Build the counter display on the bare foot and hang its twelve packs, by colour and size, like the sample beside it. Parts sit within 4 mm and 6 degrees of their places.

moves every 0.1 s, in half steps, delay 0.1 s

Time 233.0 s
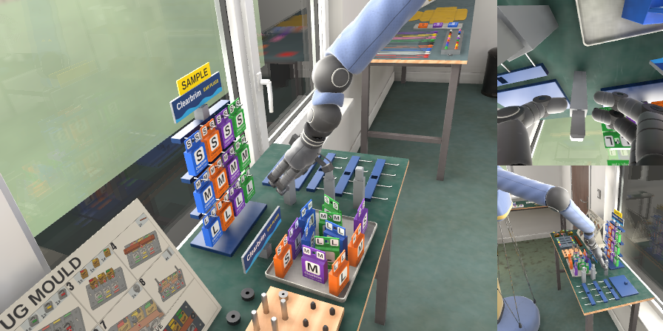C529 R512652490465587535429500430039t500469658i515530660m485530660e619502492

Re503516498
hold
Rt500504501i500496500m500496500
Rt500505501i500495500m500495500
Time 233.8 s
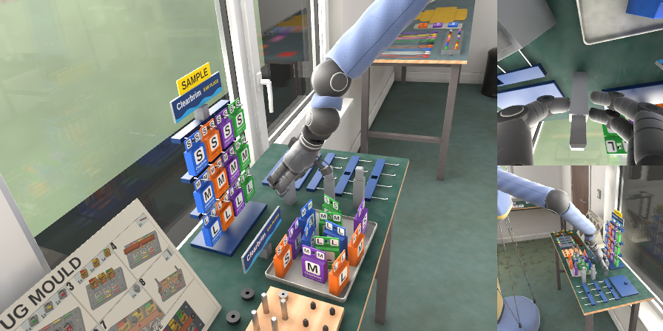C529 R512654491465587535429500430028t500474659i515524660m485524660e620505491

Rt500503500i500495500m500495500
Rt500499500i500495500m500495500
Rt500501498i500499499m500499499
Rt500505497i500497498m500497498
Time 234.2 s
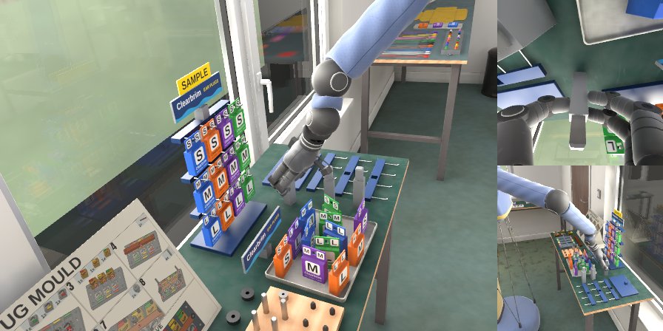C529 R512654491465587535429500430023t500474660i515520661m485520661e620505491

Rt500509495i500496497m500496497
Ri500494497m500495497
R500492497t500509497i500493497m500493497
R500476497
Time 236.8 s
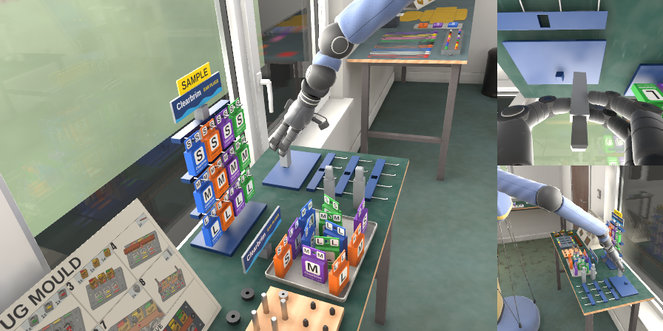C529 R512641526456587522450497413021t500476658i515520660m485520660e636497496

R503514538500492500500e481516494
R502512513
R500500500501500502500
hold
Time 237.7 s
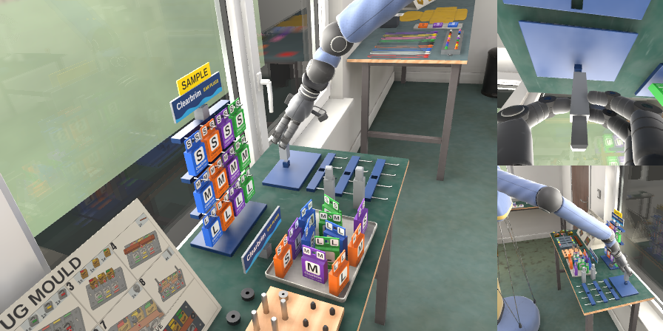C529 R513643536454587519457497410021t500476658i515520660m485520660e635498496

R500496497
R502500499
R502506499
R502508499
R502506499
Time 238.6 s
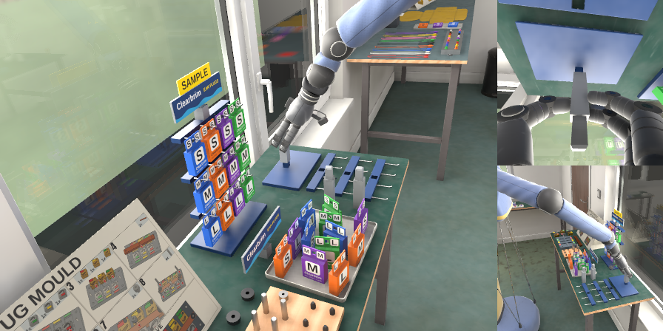C529 R513646537454587519457497410021t500476658i515520660m485520660e634501496

R502508499
R502506499
R502506499
R500506497
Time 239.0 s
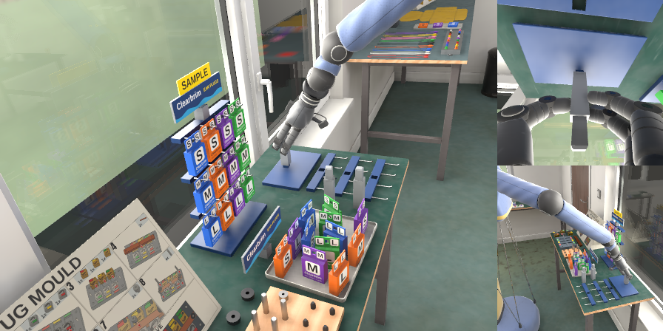C529 R513649537454587519457497410021t500477658i515520660m485520660e633502495

R500506497
R500506497t500507498i500492497m500492497
R500508497
R500508497
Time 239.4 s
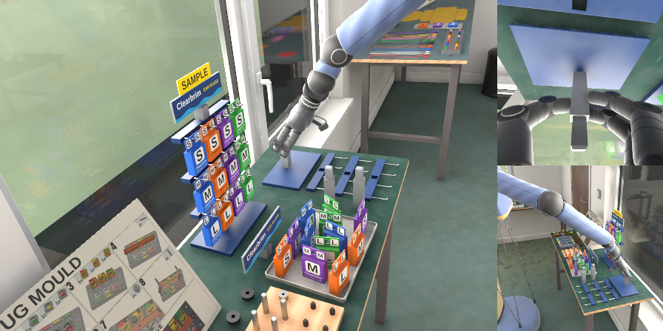C529 R513651537454587519457497410021t500476658i515520660m485520660e633504495

R500496497
hold
hold
R500496497
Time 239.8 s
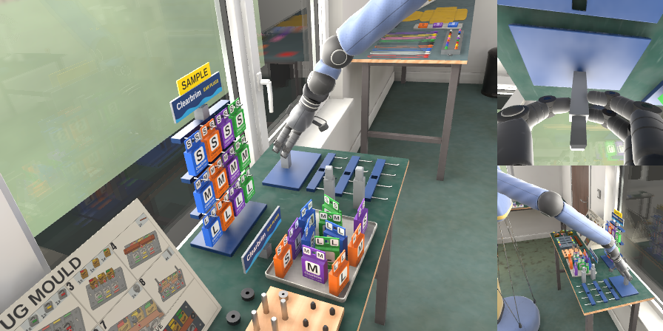C529 R513651537454587519457497410021t500476659i515519660m485519660e633504495

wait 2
R500498497
R500502497
R500506497
R500508497
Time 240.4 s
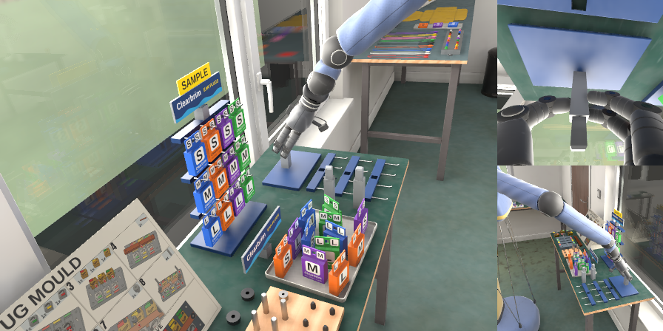C529 R513651537454587519457497410021t500476658i515519660m485519660e633504495

hold
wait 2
R502510499
R502514499
R500496497
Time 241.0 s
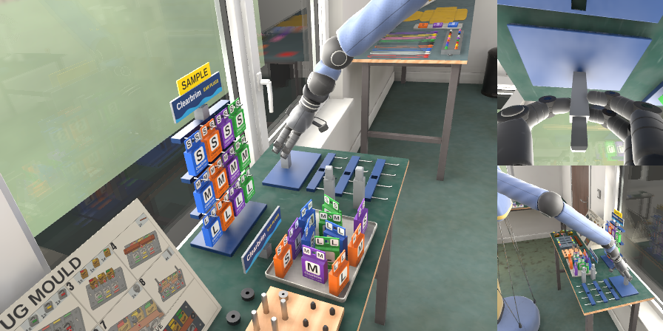C529 R513652537454587519457497410020t500476658i515519659m485519659e632505494

Rt500508497i500493498m500493498
hold
hold
hold
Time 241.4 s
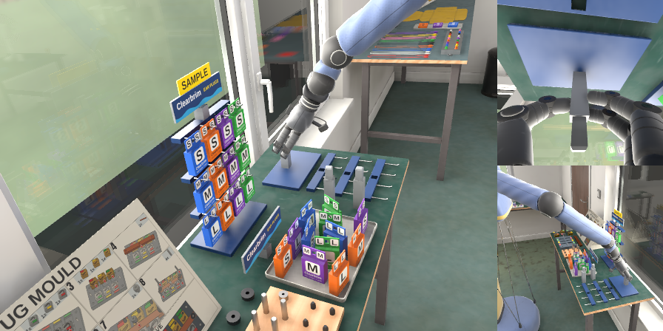C529 R513651537454587519457497410020t500476658i515519660m485519660e633505495

hold
R500496497
hold
hold
hold
R500496497
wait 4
Rt500505498i500496498m500496498
Rt500501500i500499500m500499500
Rt500499500i500501500m500501500
Rt500497500i500502500m500502500
Rt500496500i500504500m500504500
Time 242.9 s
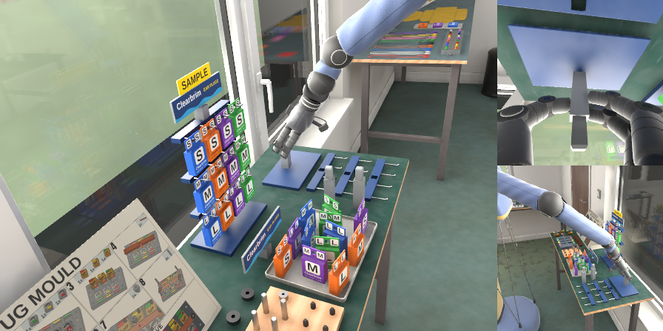C529 R513651537454587519457497410023t500475659i515520660m485520661e633505495

Rt500495501i500506500m500507500
R500496497t500498500m500505500
hold
hold
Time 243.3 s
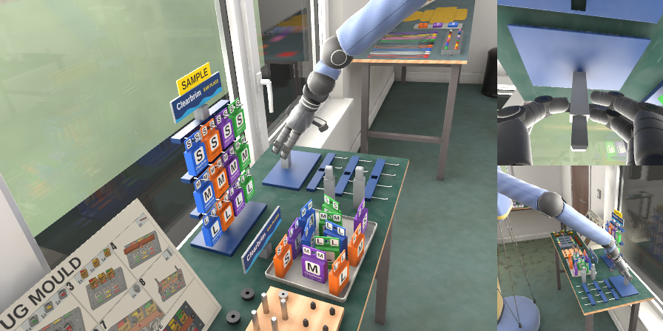C529 R513651537454587519457497410033t500471659i515526660m485526661e633505495

Rt500501500
R506484495t500496500i500505500m500505500
R522458489
R539440482500494497500t500499500i500501500m500501500
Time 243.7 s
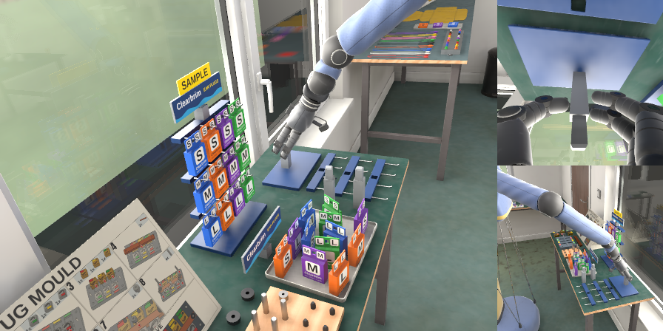C529 R514650537454587519457497410035t500471659i515528660m485528661e634504495

R557446473501480492500
R570468467503464488500t500502500e551474510
R576492465505450484500e539484506
R576510462506444481500e522490504
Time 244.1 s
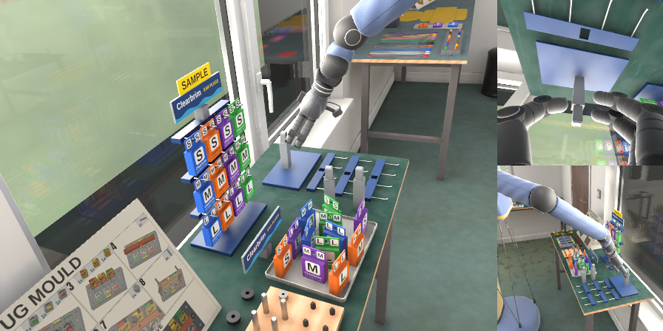C529 R525640532456589514470501405037t500469658i515529660m485529660e647495498

R573514462506442478500e518502502
R575516461506440478500
R577516459506440478500e510500500
R578514461508440477500e503502500
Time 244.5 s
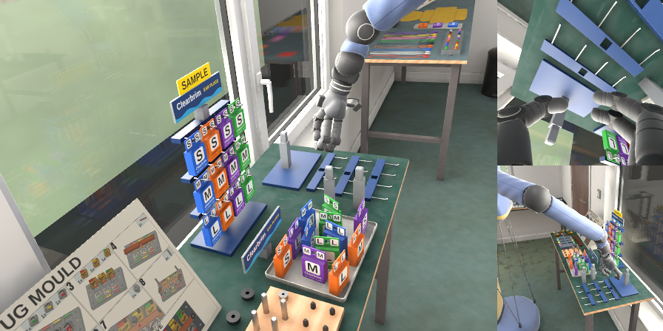C529 R542644524466594502513507401036t500470658i515529660m485529660e653493499

R580516460508442477500e504506499
R577514459506442478500e500506500
R576516458505440476500e499510498
R574516459506440478500e494506499
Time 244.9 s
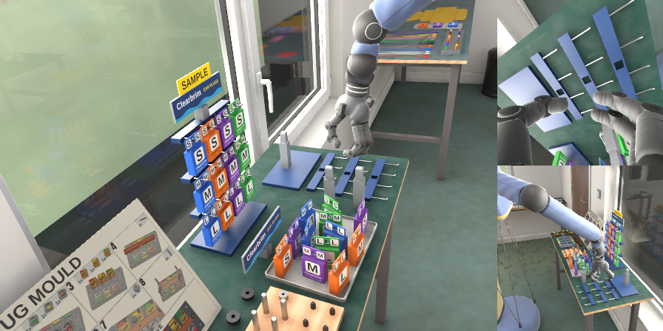C529 R559647516482598497555507417036t500470658i515529660m485529660e657492499

R574516459508442477500e492508499
R567522464508450480500e496520498
R546534474504466485500e492532496
R525536484501482492500e485534496
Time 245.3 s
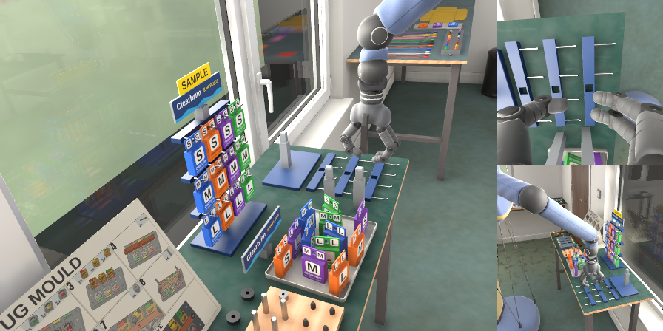C529 R575652508498600498585500447036t500470658i515529660m485529660e658493499

R507518493e490522497
hold
R500496497
hold
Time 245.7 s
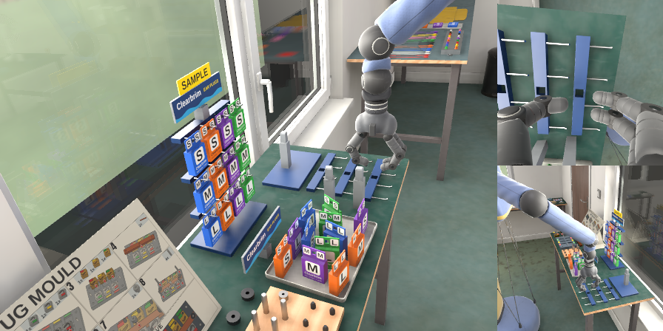C529 R579657506502600498589497454036t500470658i515529660m485529660e658498499

hold
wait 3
R500522500
R500546503
R501552502
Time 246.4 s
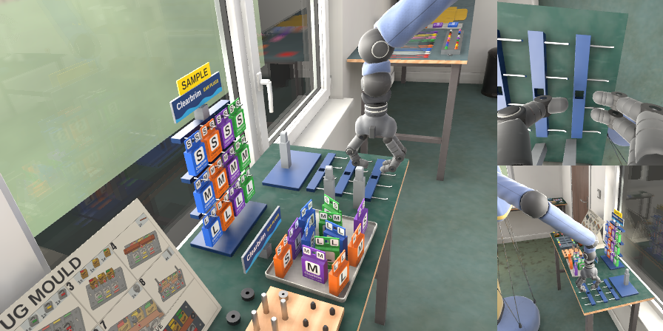C529 R579661507502600498589497454036t500470658i515529660m485529660e656499498

R500542500
R500522497
R500504497
hold
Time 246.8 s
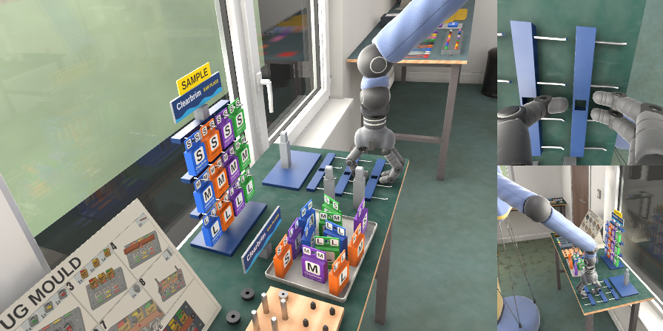C529 R578669507502600498589497454036t500470658i515529660m485529660e653505497

hold
hold
R500498497
R500500497
R500502497
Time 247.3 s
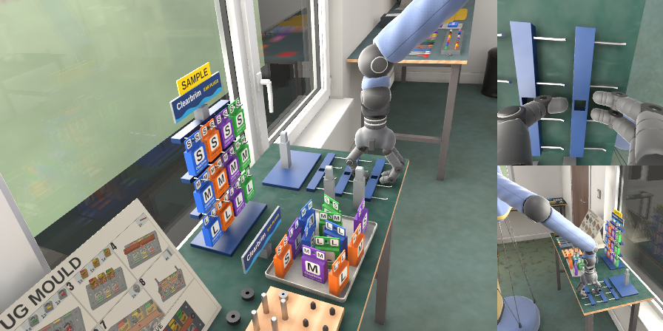C529 R579669507502600498589497454036t500470658i515529660m485529660e653505497

R500502497t500503500i500496500m500495500
Rt500504500i500495500
Ri500495500m500494500
Rt500503500i500495500m500494500
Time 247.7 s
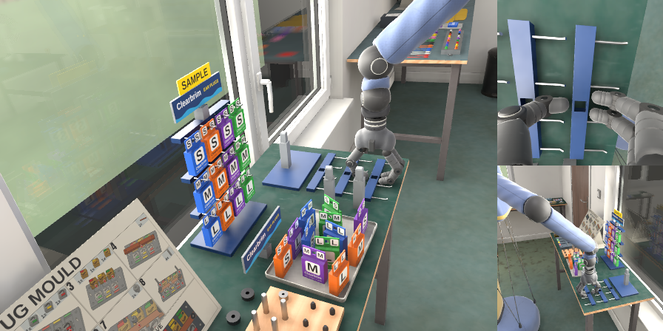C529 R579669507502600498589497454031t500472658i515526660m485525660e653505497

R502500499t500503500i500495500m500495500
Rt500503500i500495500m500500499
R500502497t500498501i500495500
Rt500501499i500499499m500497499
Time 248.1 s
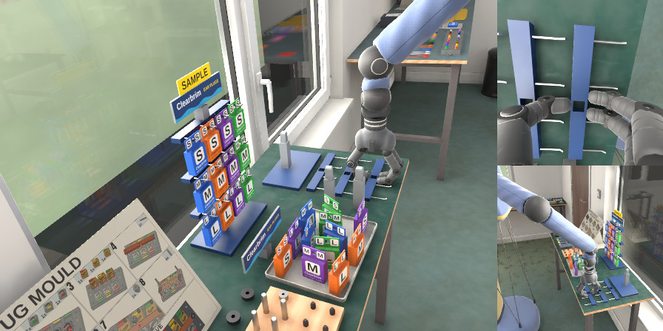C529 R579670507502600498589498454024t500475658i515521660m485521660e653505497

R500500497t500506498i500495498m500493498
Rt500511495i500492496m500489496
R500500497t500511495i500491496m500490496
Rt500512495i500490496m500489496
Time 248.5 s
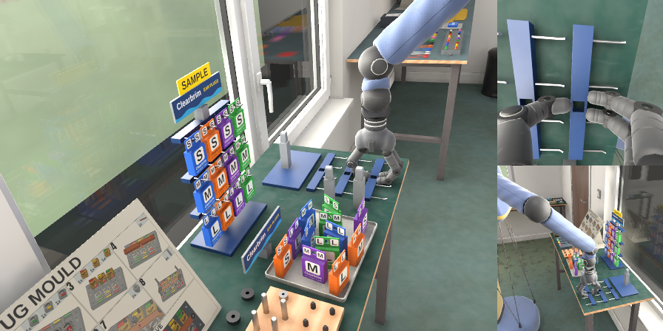C529 R579670507502600499589498454021t500476657i515520659m485519659e653506497

hold
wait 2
R500494497
R500484497
R500472497
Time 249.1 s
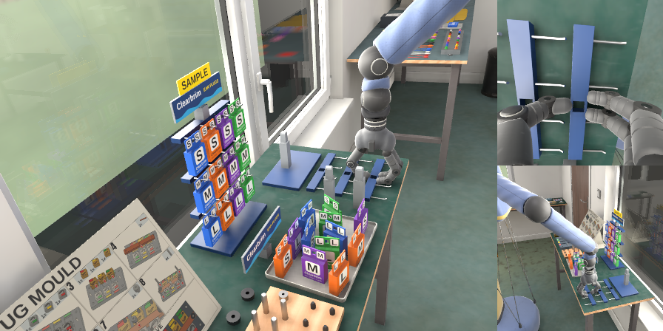C529 R579670507502600498589497454020t500476658i515519660m485519660e653506497

R500464497
R500458497
R499458498
R499472498
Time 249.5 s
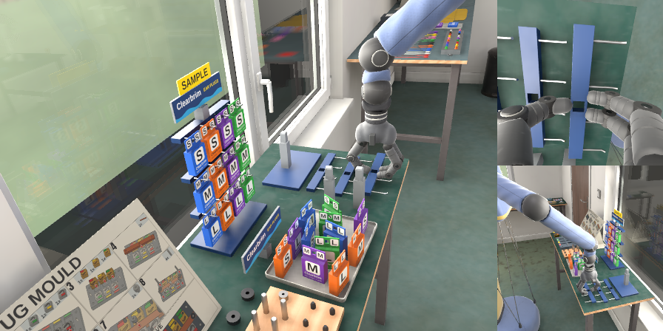C529 R579663507502600499589498454020t500476658i515519660m485519660e656502498

hold
R500496497
hold
hold
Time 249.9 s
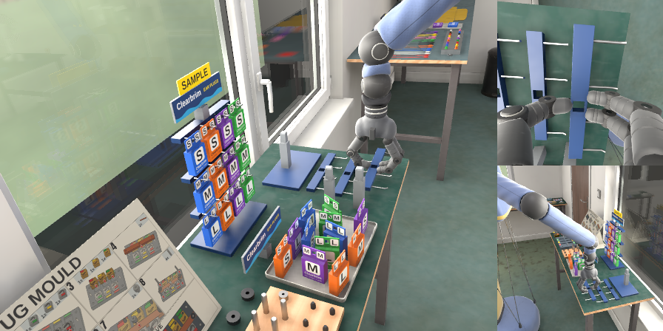C529 R579660507502600498589497454020t500476658i515519660m485519660e657500498

hold
R473480510
R445464523
R426454531e430488499
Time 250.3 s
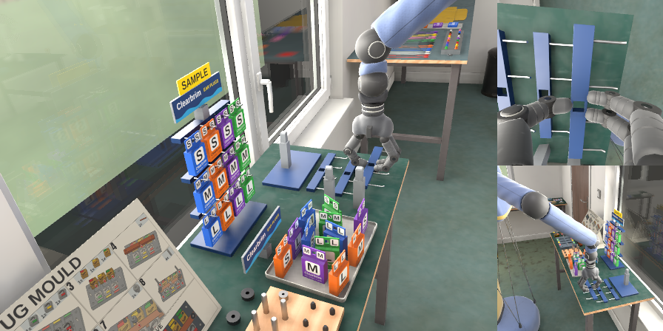C529 R575658509502600498589498454020t500476658i515519660m485519660e655500498

R421452535499500498500t500511495m500489494
R417448535
R419448534
R419448534
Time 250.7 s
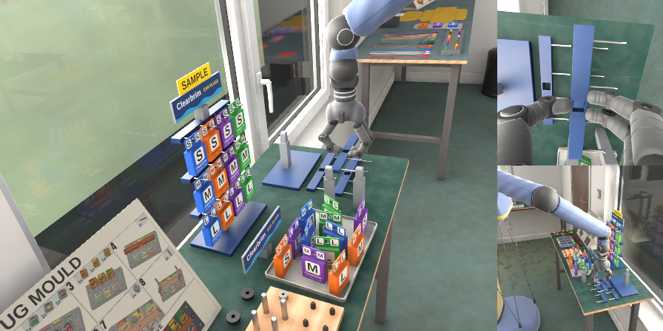C529 R557648517503600497589497454020t500476658i515519660m485519660e642496497

R419450534
R419448534
R420450536
R417450535499500498500
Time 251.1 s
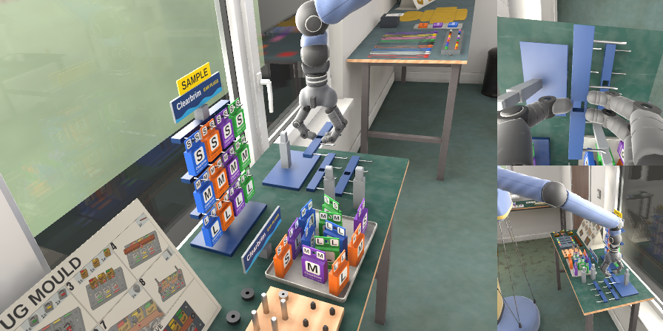C529 R539638525503600497589496454020t500476658i515519660m485519660e626494495

R422454532e401498465
R442476522e421502469
R469500512e444518477
R491506504
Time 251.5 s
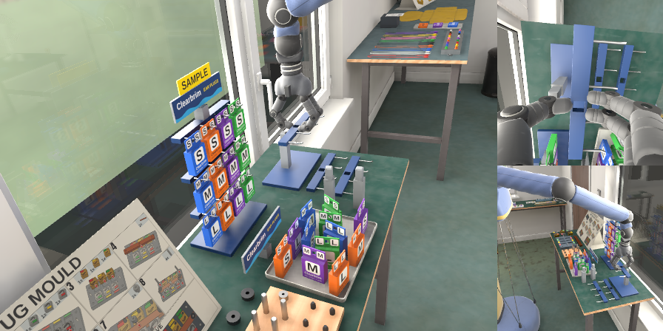C529 R525632531503600496589495454020t500476658i515519660m485519660e609492489

hold
hold
hold
hold
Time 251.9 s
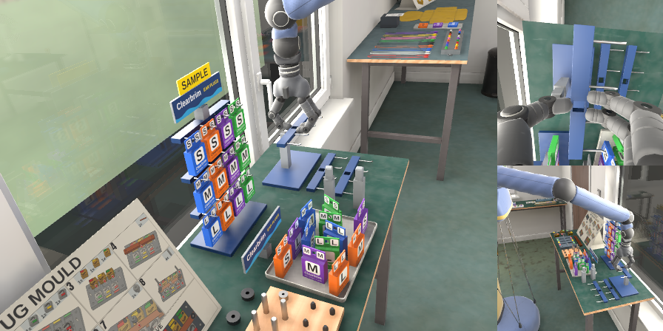C529 R524633532503600496589495454020t500476658i515519660m485519660e606493488

R499496496
hold
hold
hold
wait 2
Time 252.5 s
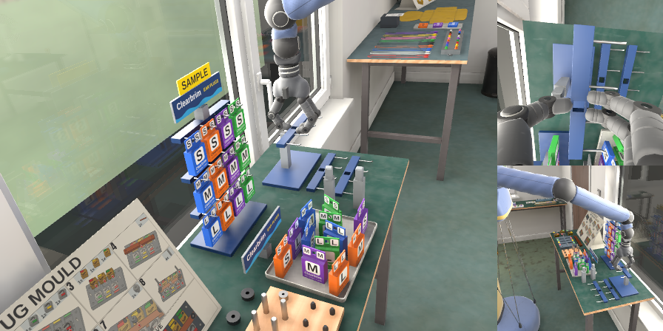C529 R524633532503600497589495454020t500476658i515519660m485519660e606493488

R503496498
hold
hold
hold
R483496507501500502500
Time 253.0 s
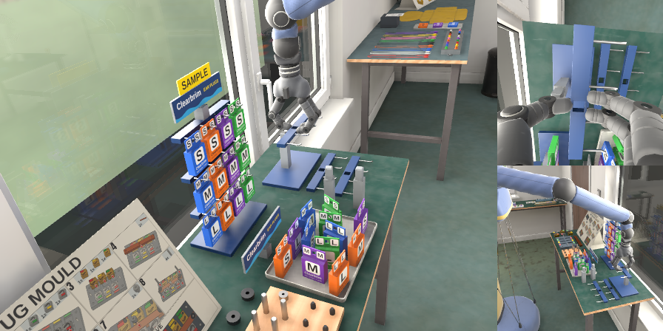C529 R524633532503600497589496454020t500476658i515519660m485519660e606493488

R463498517
R457500519501498502500
R466500515504498502500
R483498507
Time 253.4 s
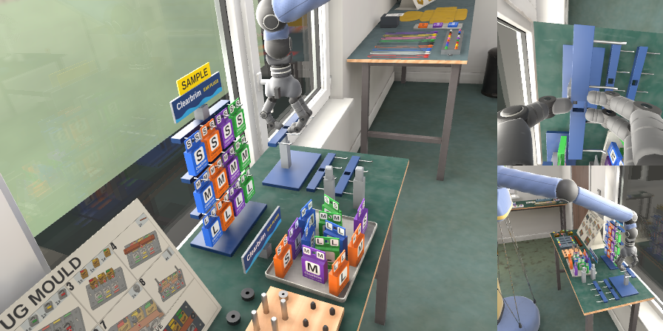C529 R517634536502600497589497455020t500476658i515519660m485519660e598496484

hold
hold
hold
hold
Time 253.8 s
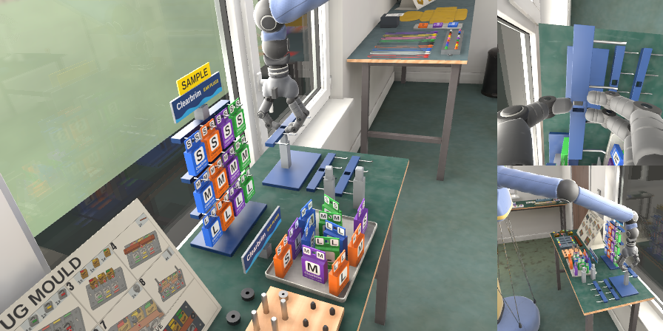C529 R516634537502600498589498455020t500476658i515519660m485519660e597497483

hold
hold
hold
hold
R502498496
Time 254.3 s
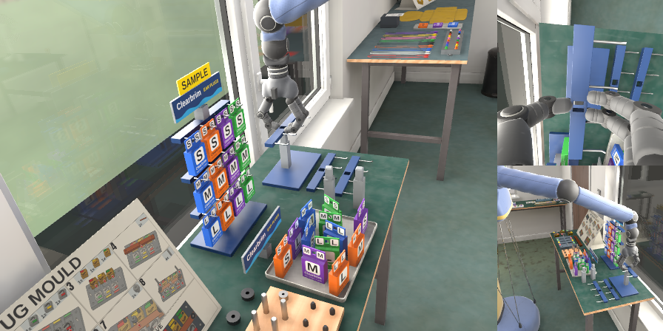C529 R515634537502600498589498455020t500476658i515519660m485519660e596497483

R502504496
R499506496i500491496m500488493
R499506496
R501506494
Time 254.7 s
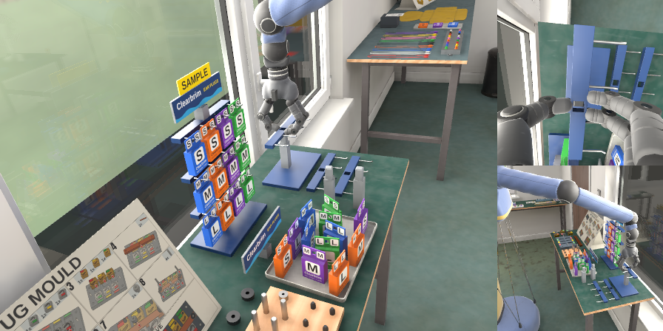C529 R515635537502600498589498455020t500476658i515519660m485519659e596498482

R502508496
R502508496
R502508496
R502506496
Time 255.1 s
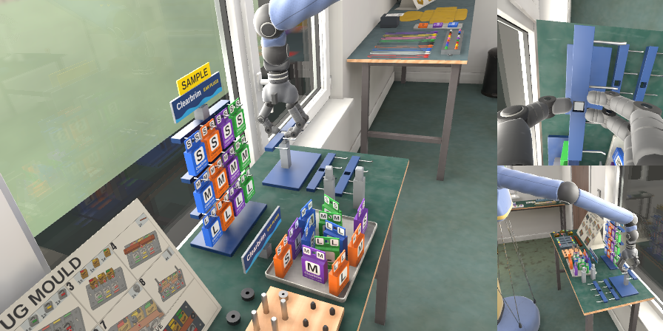C529 R515638537502600498589498455020t500476658i515519660m485519659e595500481

R501506494
R501506494
R501506494
R500506497
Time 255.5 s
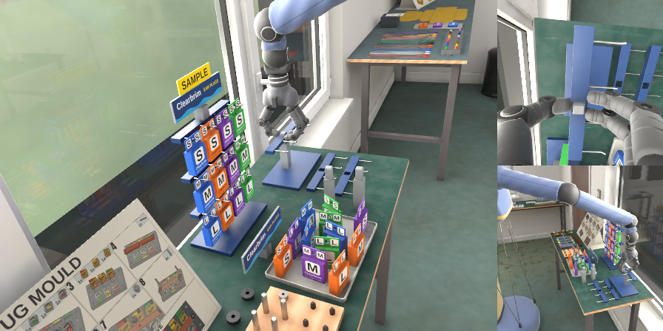C529 R515640537502600498589498455020t500476658i515519660m485519659e594502481

R500508497
R502508496
R502506496500502500500
R502506496
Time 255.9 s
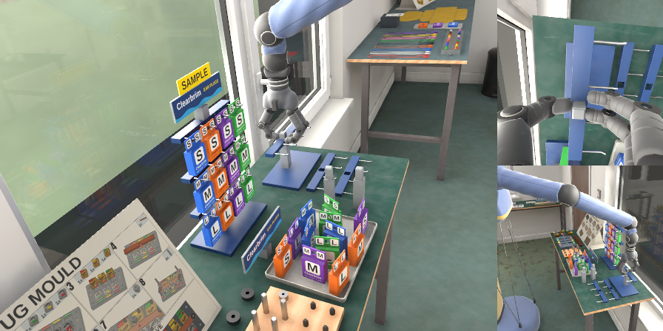C529 R515643537502600498589498455020t500476658i515519660m485519659e593504480

R502508496
R502494496
hold
hold
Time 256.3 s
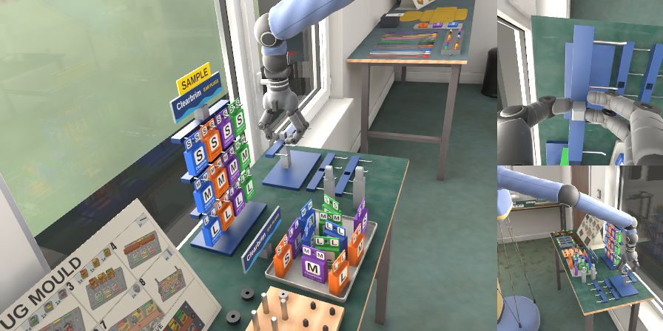C529 R515643537502600498589498454020t500476658i515519660m485518659e592505479

hold
hold
hold
Rt500510496i500492497m500490495
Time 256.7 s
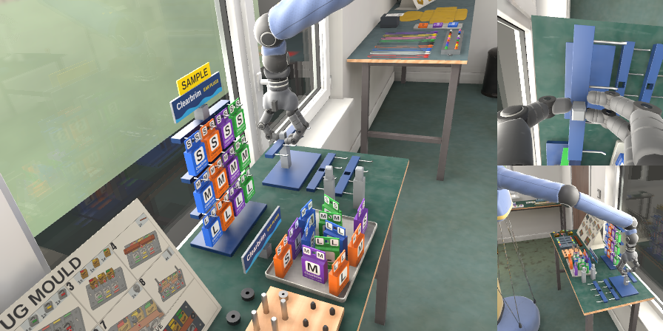C529 R515643537502600498589498454020t500476658i515519659m485518659e592505479

Rt500505499i500496499m500495498
Rt500499500i500501500m500500501
Rt500498500i500502500m500501500
Rt500497499i500503499m500502499
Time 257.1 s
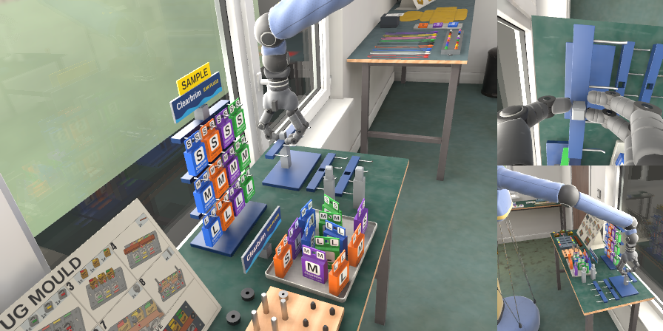C529 R515643537502600498589498454023t500475658i515520660m485520660e592505479

Rt500497500i500504500m500504499
Rt500497500
Rt500499500i500502500
Ri500503500m500503500
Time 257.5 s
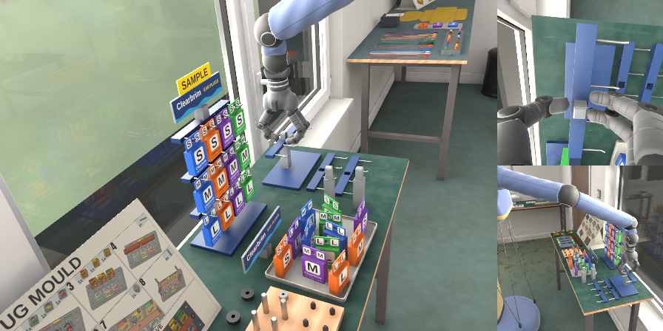C529 R515643537502600498589498454030t500471658i515524660m485523659e592505479

hold
hold
R504470495t500498501i500504501m500504501
R506436491498502501500t500499501i500502501m500502501
R515432477497514507500t500497500i500504500m500504500e553456536
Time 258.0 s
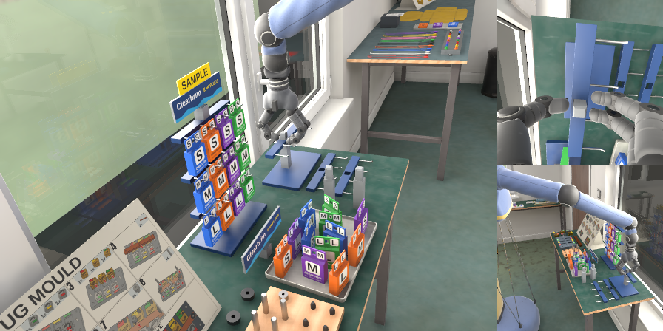C529 R515641537502600498589498454033t500471658i515527660m485526659e594503480

R530452456495530511500t500498500m500503500e592466545
R539468442493540515500t500498500e611484548
R541478434492544516500e623504540
R543482430493548517500e631516534
